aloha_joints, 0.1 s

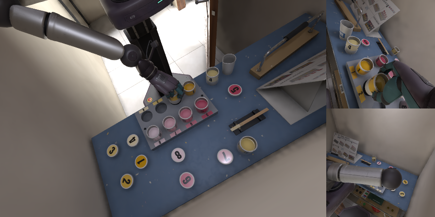R joints 73 81 42 128 12 -20 -109, 370 -30 103, 1 0 -100, 82 57 0, 48, tips 15 13 124, 24 76 126, 6 77 125, -10 42 56, -22 42 51. Torso joints 875. Base. Camera 733 -88 697, -47 -2 -88, 43 87 -25
[1.281, 1.406, 0.732, 2.237, 0.217, -0.355, -1.911, 0.50, 0.015, 0.013, 0.124, 0.024, 0.076, 0.126, 0.006, 0.077, 0.125, -0.010, 0.042, 0.056, -0.022, 0.042, 0.051, 0.875, 0.000, 0.000, 0.000]

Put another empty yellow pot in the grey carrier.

[1.282, 1.406, 0.731, 2.238, 0.215, -0.354, -1.911, 0.34, 0.018, 0.043, 0.118, 0.022, 0.059, 0.122, 0.006, 0.062, 0.121, -0.010, 0.043, 0.056, -0.022, 0.042, 0.051, 0.875, 0.000, 0.000, 0.000]
